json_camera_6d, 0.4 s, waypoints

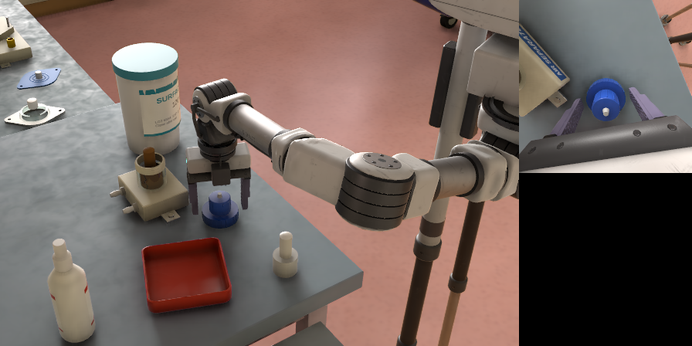R -75 59 1314, -1 80 59, 98 -10 14, 82. Camera 845, 0 -81 -59
{"arm": {"position": [-0.075, 0.059, 1.314], "rotation": [-0.174, -0.585, 0.792, 0.985, -0.098, 0.144], "gripper": 0.082}}

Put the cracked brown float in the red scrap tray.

{"arm": {"position": [-0.086, -0.015, 1.266], "rotation": [-0.280, -0.569, 0.773, 0.960, -0.166, 0.226], "gripper": 0.042}}
